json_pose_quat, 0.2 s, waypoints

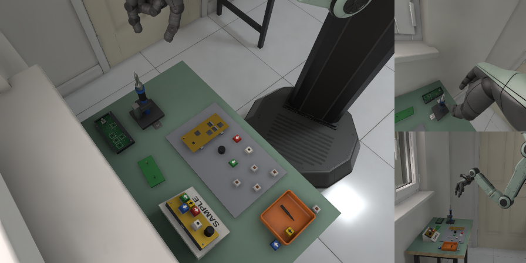R 498 -419 1070, 34 3 -94, 17 -98 4, 31, tips 20 22 149, 19 91 150, 8 52 89, -13 49 79. Camera 858 -97 1492, -41 -25 -88, -50 87 -2
{"arm": {"position": [0.498, -0.419, 1.070], "rotation": [0.003, 0.981, 0.088, 0.174], "gripper": 0.031, "thumb": [0.020, 0.022, 0.149], "index": [0.019, 0.091, 0.150], "middle": [0.008, 0.052, 0.089], "ring": [-0.013, 0.049, 0.079]}}

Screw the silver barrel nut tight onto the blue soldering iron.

{"done": true}
